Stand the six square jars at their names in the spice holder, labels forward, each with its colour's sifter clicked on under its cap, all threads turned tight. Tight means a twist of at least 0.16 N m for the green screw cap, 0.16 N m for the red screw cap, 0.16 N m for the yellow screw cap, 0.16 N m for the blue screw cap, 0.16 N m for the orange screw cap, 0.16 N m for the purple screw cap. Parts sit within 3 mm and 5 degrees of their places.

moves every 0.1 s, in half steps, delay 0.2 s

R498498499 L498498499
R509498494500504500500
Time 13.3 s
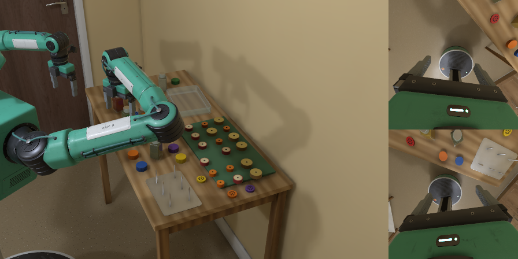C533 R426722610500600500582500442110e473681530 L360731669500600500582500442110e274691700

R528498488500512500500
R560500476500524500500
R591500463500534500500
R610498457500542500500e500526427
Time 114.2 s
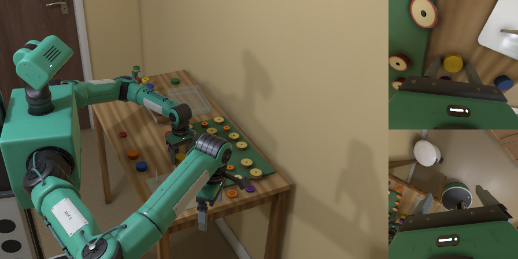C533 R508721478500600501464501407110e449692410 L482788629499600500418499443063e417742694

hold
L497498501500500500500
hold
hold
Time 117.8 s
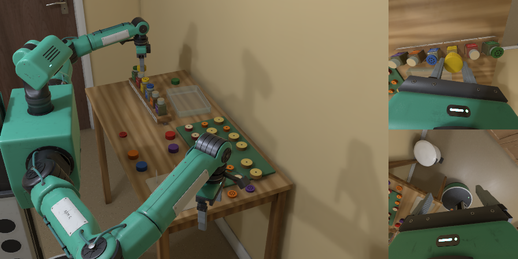C533 R507721479500600501464501407110e449692410 L430748760499600499486500599044e351708713

hold
L498498499
hold
hold
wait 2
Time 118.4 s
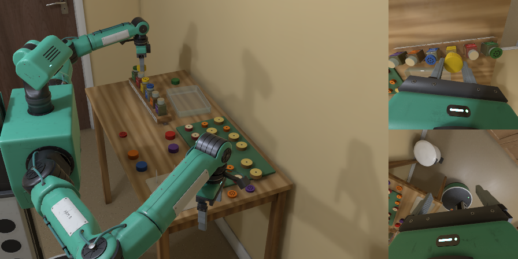C533 R507721479500600501464501407110e449692410 L430748760499600500486500599044e351708713

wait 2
L509514497
L519530496
L517540497
L509542497
L504540498
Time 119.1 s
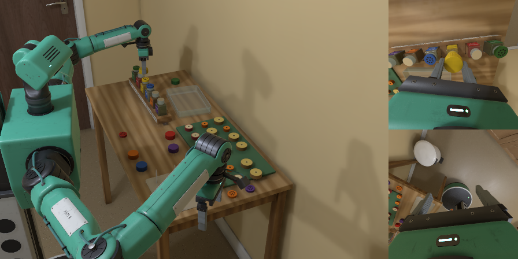C533 R508721479500600501464501407110e449692410 L433754759499600500486500599044e353710713

L499534497
L497526498
L498520499
L499514497
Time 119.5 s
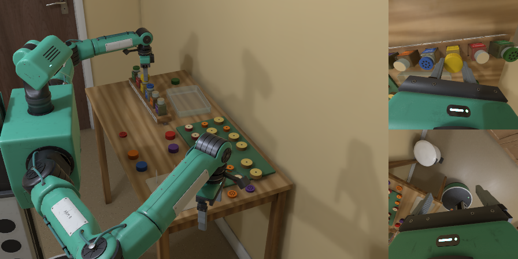C533 R507721479500600501464501407110e449692410 L433762759499600500486500599044e353710713

L498508496498508499500
L498508496497548501500
L498508496497592501500
L496508495497612501500
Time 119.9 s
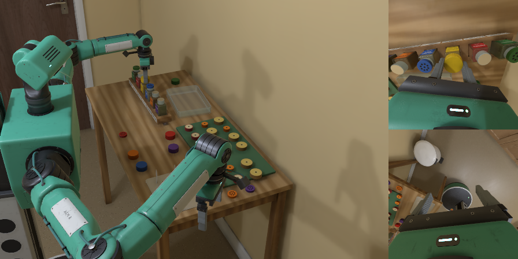C533 R507721478500600501464501407110e449692410 L433764759500600500501500600044e353710713

L495508497497616501500
L495508497496616502500
L495508497496618502500
L494506498496618502500
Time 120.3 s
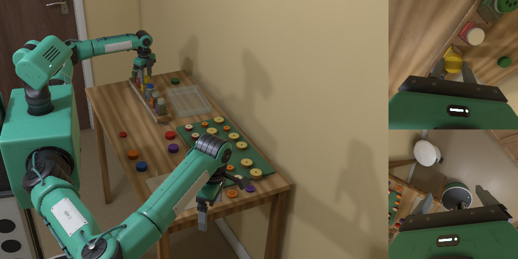C533 R507722479500600501464501407110e449692410 L433764759500600501583500555044e352710713

L494506498496616502500
L494506498498616503500
L493506500498616503500
L494506501498616503500
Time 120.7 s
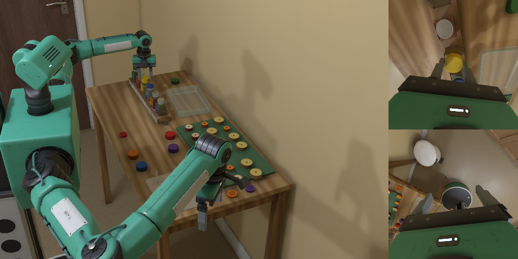C533 R507721479500600501464501407110e449692410 L433764759500600501598500481044e352710713

L494506501499616504500
L496506502499616504500
L496506502499616504500
L496506502501616503500
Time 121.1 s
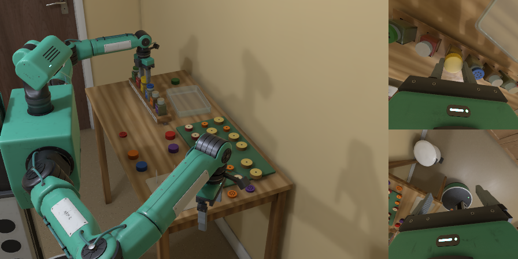C533 R507721479500600501464501407110e449692410 L433764759500600500548500412044e352710713

L497506501501616503500
L499504502501616503500
L499504502502616501500
L500504500500618500500
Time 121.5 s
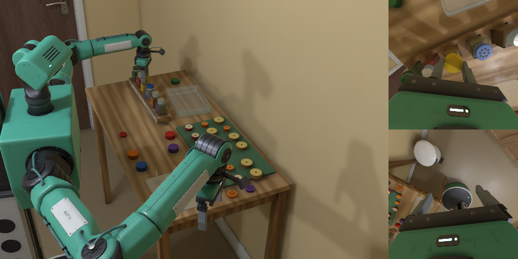C533 R507721479500600501464501407110e449692410 L433764760500600499464499407044e353710713

L500504500500618500500
L501504498500618500500
L501504498500616500500
L502504497500616500500
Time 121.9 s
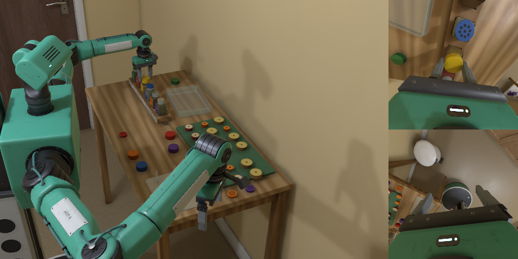C533 R507721479500600501464501407110e449692410 L433764760500600499402500480044e353711713

L501504496500616500500
L501502496500616500500
L501502496498606499500e502498501
L499502497498566499500
